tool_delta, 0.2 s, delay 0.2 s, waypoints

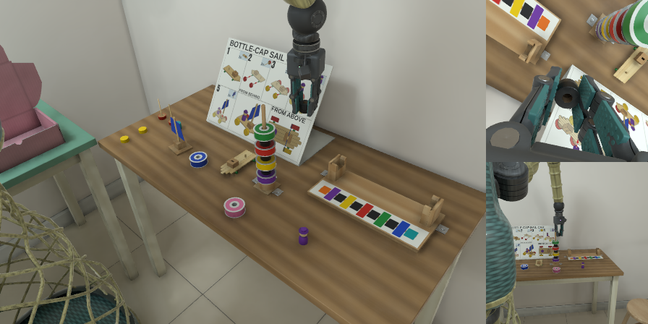R 124 500 884, 1 100 2, -89 0 45, 27. Camera 721, -5 61 79, 100 7 0

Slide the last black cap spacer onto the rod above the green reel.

R557549439500503531491
